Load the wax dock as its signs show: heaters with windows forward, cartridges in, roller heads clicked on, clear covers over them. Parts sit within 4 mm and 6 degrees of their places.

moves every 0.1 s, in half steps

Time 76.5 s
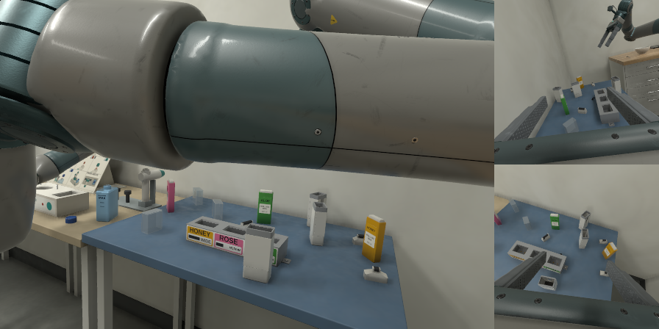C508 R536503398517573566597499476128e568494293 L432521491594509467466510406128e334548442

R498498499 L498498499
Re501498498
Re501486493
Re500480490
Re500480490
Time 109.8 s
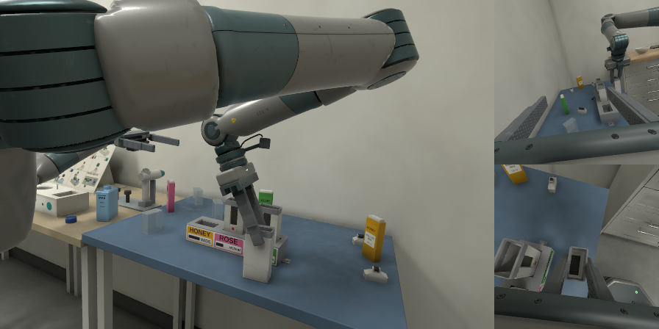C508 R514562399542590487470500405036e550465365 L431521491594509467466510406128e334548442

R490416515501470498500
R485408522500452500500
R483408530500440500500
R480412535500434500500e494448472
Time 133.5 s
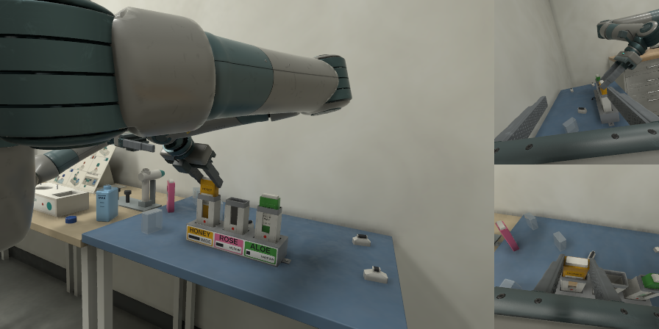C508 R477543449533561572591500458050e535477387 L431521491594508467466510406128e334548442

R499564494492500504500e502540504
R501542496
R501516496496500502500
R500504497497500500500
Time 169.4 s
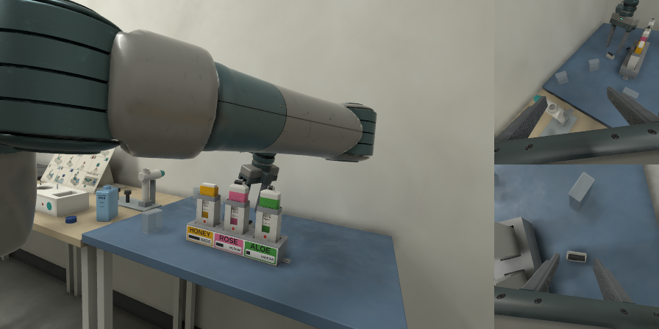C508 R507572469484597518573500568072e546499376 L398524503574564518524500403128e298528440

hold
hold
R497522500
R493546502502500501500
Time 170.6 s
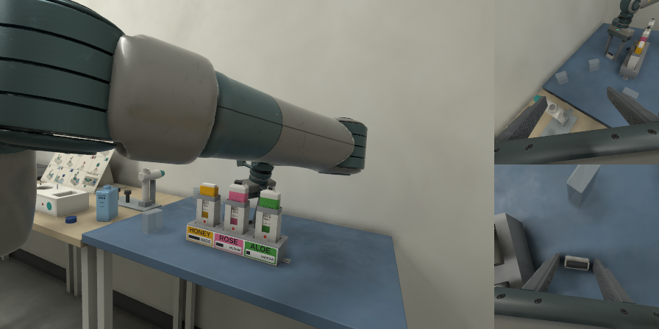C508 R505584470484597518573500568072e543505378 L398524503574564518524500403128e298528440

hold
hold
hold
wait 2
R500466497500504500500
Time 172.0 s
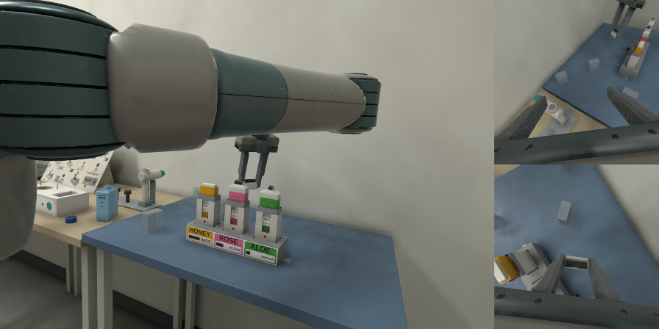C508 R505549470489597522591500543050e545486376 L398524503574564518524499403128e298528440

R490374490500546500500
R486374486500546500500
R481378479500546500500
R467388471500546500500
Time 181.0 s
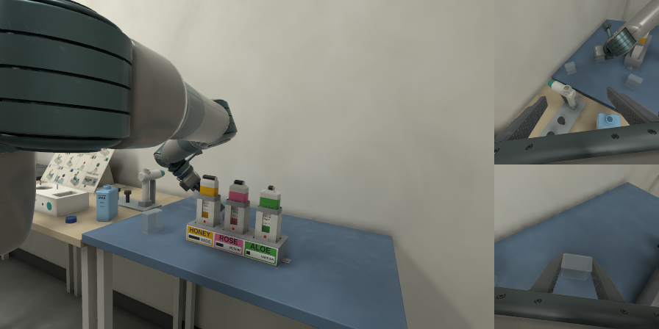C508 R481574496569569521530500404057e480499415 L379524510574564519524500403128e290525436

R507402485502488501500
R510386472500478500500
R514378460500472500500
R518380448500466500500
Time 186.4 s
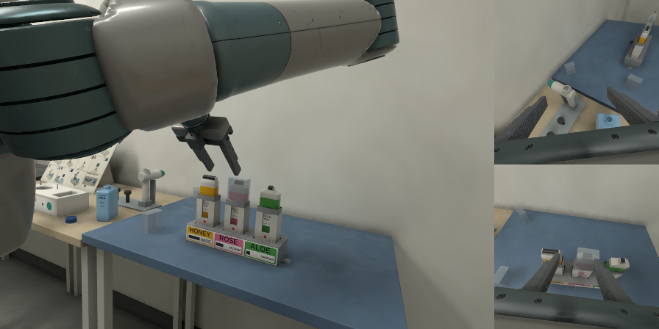C508 R485529431532570564590500456072e544457368 L379524510574564519524501403128e290525436

R377510504496506502500e382484626
R377530517496506502500e373506627
R383548524496506502500e374526617
R387556530498506503500e376538603
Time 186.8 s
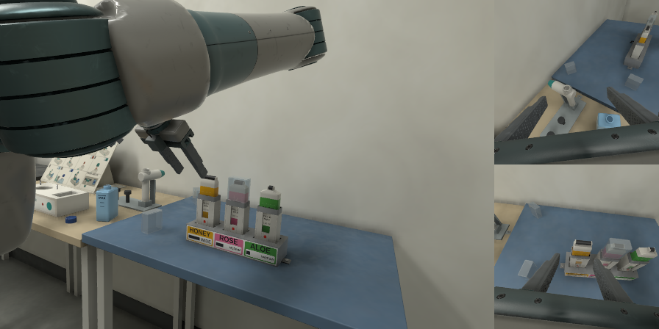C508 R463535435534572561588499452072e522455390 L379524510574564519524501403128e290525436

R393564535498506503500
R396568537498506503500
R402574539
R405576542498504503500e400570558
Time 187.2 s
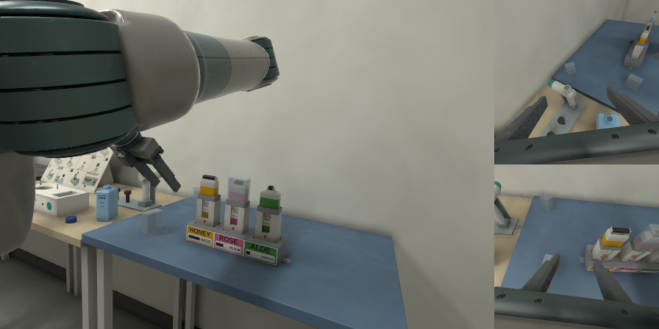C508 R445548442535573558586499449072e502465405 L379524510574564519524501403128e290525436

R412576542499504502500e406562547
R422572543499504502500
R440566537
R458554530
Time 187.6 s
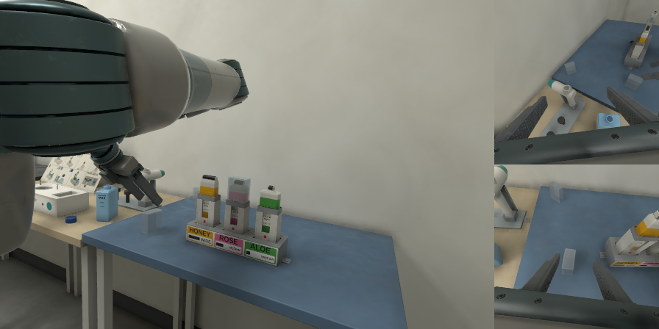C508 R431561450537574556584499446072e486476413 L379524510574564519524501403128e290525436

R478534518500500503500
L502496497
R497502500
R500498497
hold
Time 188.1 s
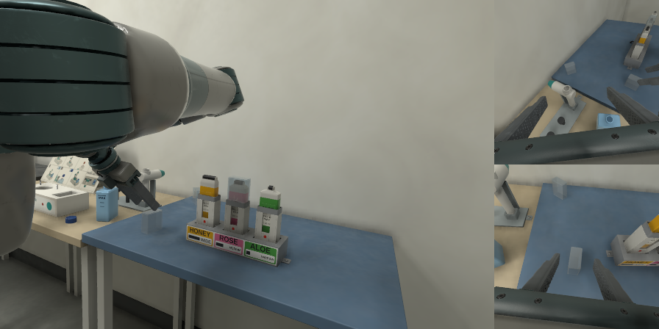C508 R429564452536574556584500446072e483480414 L379524510574564519524501403128e291525436

R503502500500500500479
R508524512
R514546527502500501500
R518558532
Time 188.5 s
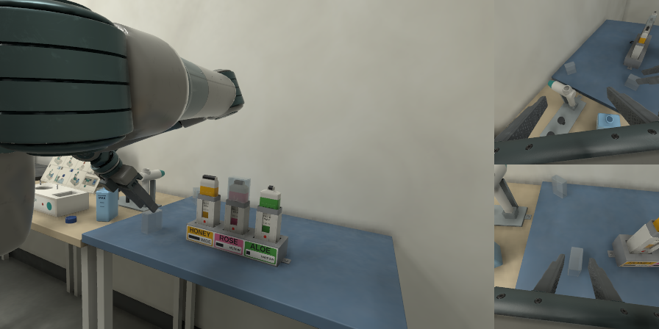C508 R430568454536574556584500446051e484483414 L379524510574564519524501403128e291525436

R519552528e504534501
R512536517
R508522509
hold
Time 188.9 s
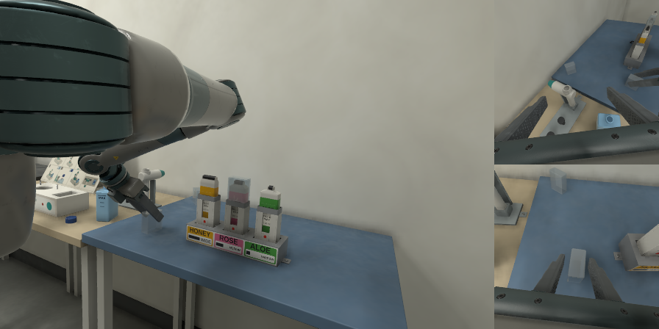C508 R432575458536574557584500446051e484488414 L379524510574564519524501403128e291525436

hold
hold
R501498498500500500477
hold
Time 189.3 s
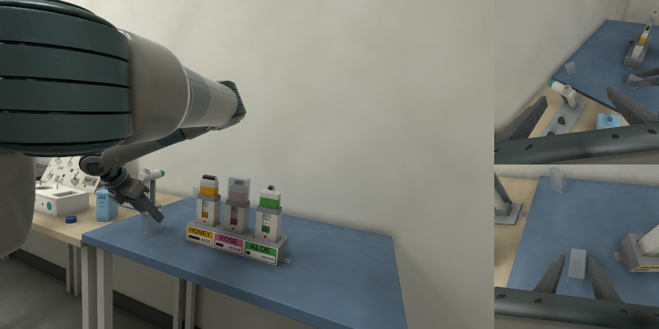C508 R433576458536574557584500447050e485488414 L379524510574564519524501403128e291525436

hold
hold
hold
R502498497500500500497
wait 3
R501470498500498500500
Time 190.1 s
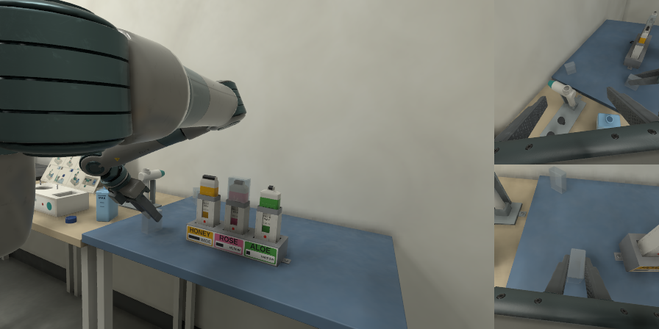C508 R433576458536574556585500447030e485488414 L379524510574564519524501403128e291525436

R502438497500494500500
R507402498500482500500e538426484
R512384494500470500500e558406472
R522374492500460500500e583394457
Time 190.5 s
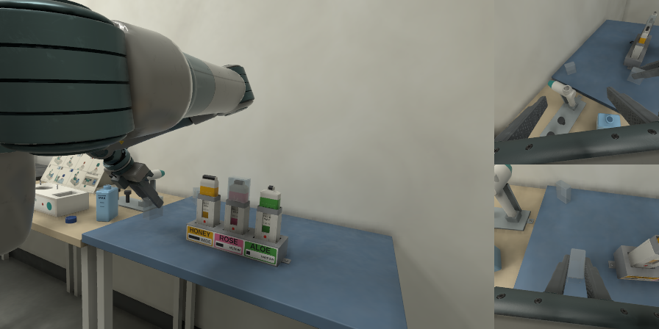C508 R434562458530574559589500455030e491477412 L379524510575564519524501403128e290525436

R533374488500454500500e604398440
R545376485500450500500e624408422
R556384481500446500500e639420403
R568394475502444501500e652438383
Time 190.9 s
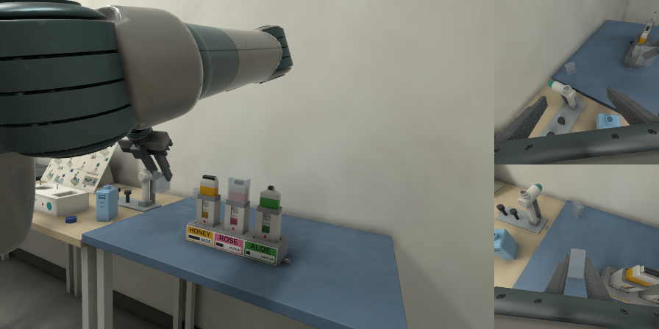C508 R441540456511575566599500483030e511459399 L379524510575564519524501403128e290525436

R579406468502442501500e658454363
R590420464500440500500e656472346
R597432462500440500500e645488334
R596446464500444500500e620492340
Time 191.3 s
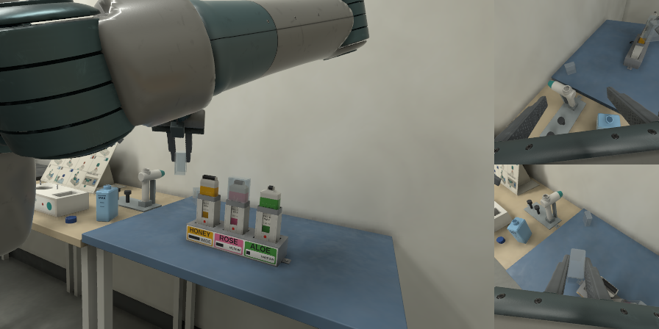C508 R456526451487575565598500519030e539452372 L379524510575564519524501403128e290525436

R591458463500448500500e592494353
R586468466500452500500e571504373
R583476467500454500500e560520389
R581480470500458500500e557546407
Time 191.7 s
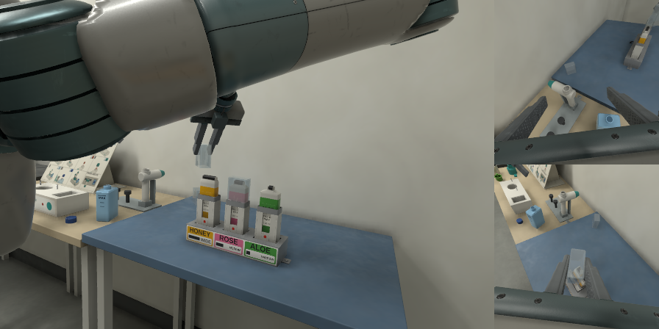C508 R472520445468575558588500548030e554453348 L379524510575564519524501403128e290525436

R585486468501458498500e555576421
R590492464501456498500e552602432
R599496459500452500500e546612439
R609502454500450500500e534594445
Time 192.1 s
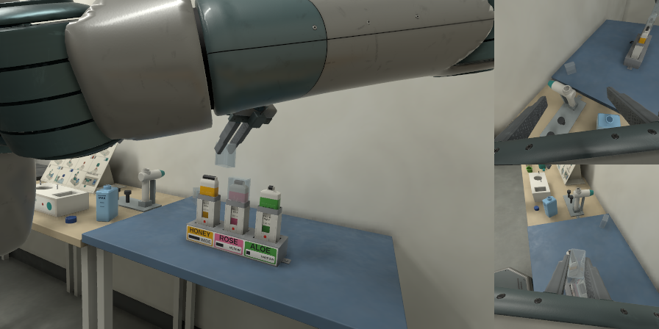C508 R488518439454575548572500569030e563468334 L379524510574564519524501403128e290525436

R613506452500450500500e523566452
R610512452500454500500
R602516456500460500500
R586522463501470498500
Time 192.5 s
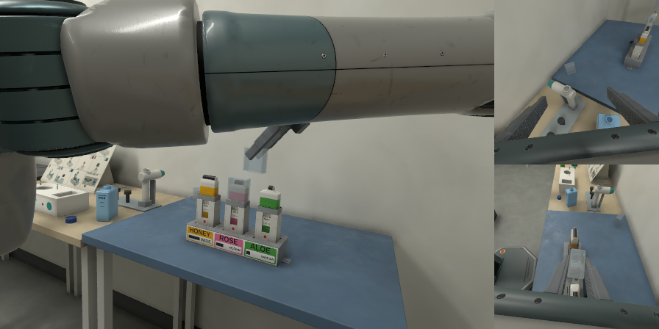C508 R505519432443574535553501585030e567479326 L379524510574564519524501403128e290525436

R568524473501478498500
R539516483
hold
hold
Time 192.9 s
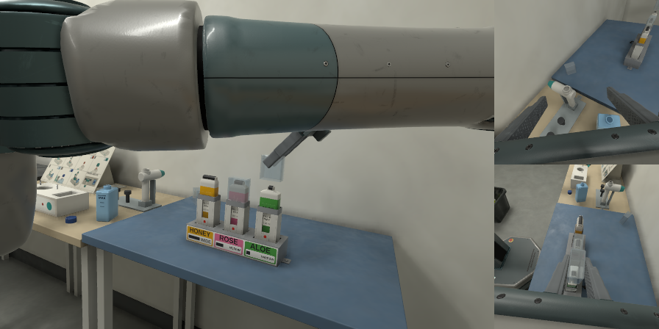C508 R517523427439574528542500591030e568482324 L379524510574564519524501403128e290525436

hold
hold
hold
R498500499
R497500500
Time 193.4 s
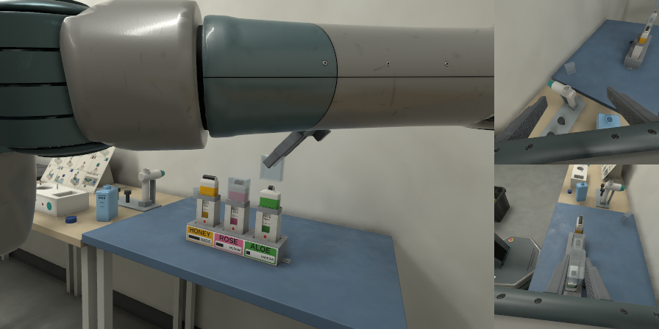C508 R516523428439574528542500591030e567482324 L379524510574564519524501403128e290525436

hold
hold
hold
R501504496
R501512496
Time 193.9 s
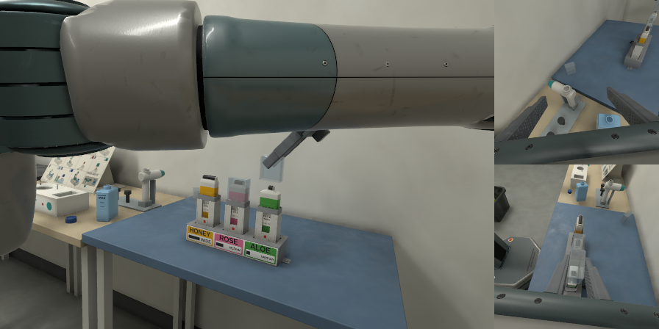C508 R516524428439574528542500591030e567482324 L379524510574564519524501403128e290525436

R501518496
R501522496
R500526497
R500532497
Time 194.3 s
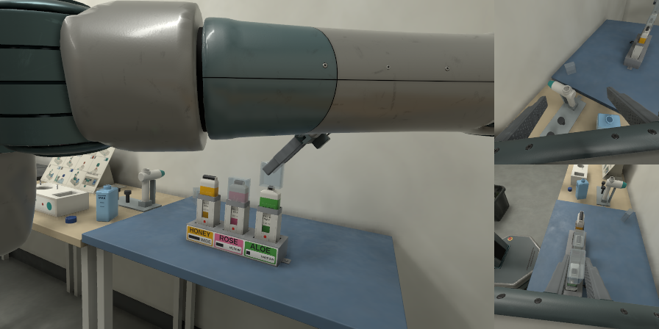C508 R517528427439574528542500591030e568483324 L379524510574564519524501403128e290525436

R498542499
R500550497e500514503
R500552497e500514503
R501546498e499510507
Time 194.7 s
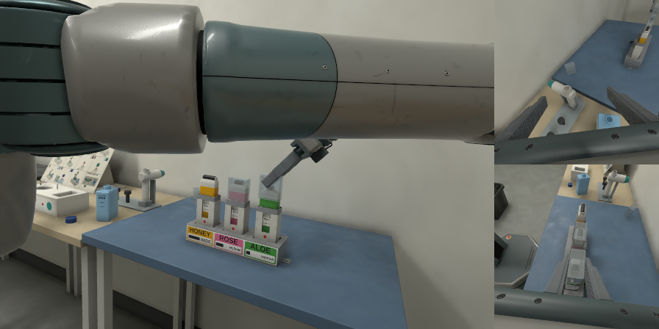C508 R517536428439574528542500591030e568486324 L379524510574564519524501403128e290525436

R500536497e499510507
R498526499e499508507
R498514499e499506507
Re499504507
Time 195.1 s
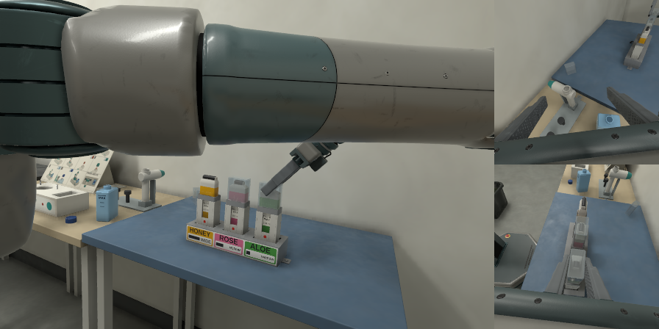C508 R516541427439574528542500591030e568487324 L379524510574564519524501403128e290525436

hold
hold
hold
R500502497500500500515
hold
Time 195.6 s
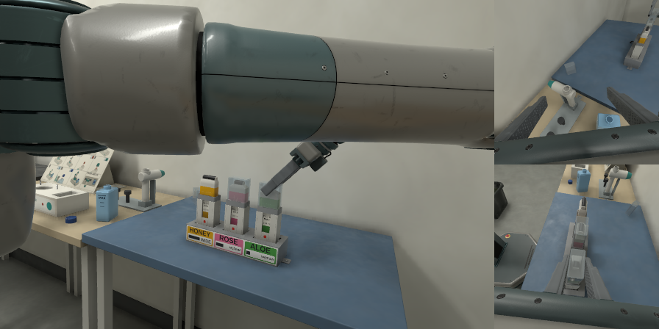C508 R517541428439574528542500591031e568487324 L379524510574564519524501403128e290525436

hold
hold
hold
hold
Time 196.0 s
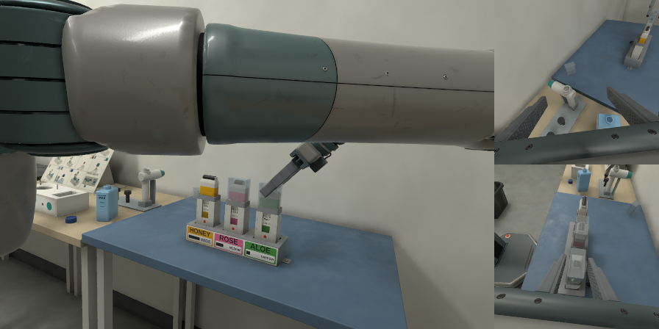C508 R517542427439574528542500591045e568487324 L379524510574564519524501403128e290525436

hold
R505472497500500500506
R510442498
R509410505500502500500
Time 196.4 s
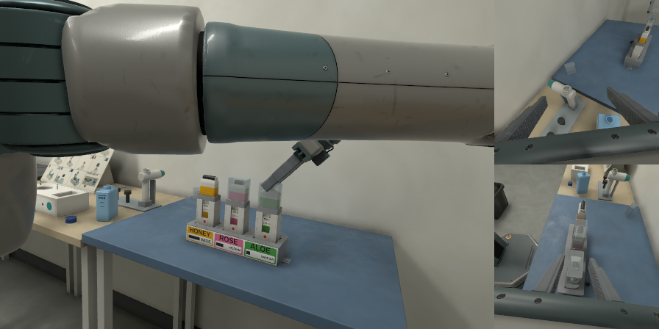C508 R518536427439574528542500591051e568486323 L379524510574564519524501403128e290525436

R503396515500506500500
R487392538500512497500
R471402559500514497500e485452557
R450422578498516496500e478448579
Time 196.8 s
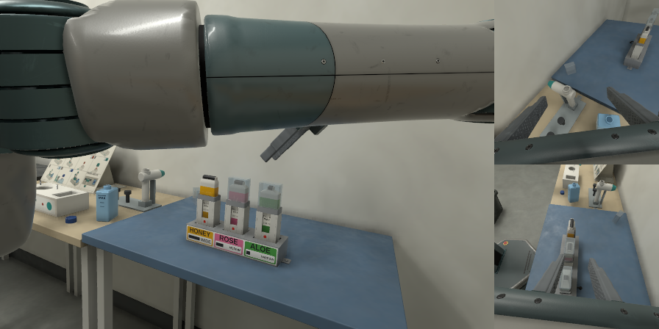C508 R515518435442575532548500588051e567480328 L379524510574564519524501403128e290525436

R439446592498518496500e472452590
R430466597498520496500e468458592
R427480601500522497500e462462595
R426492599500522497500
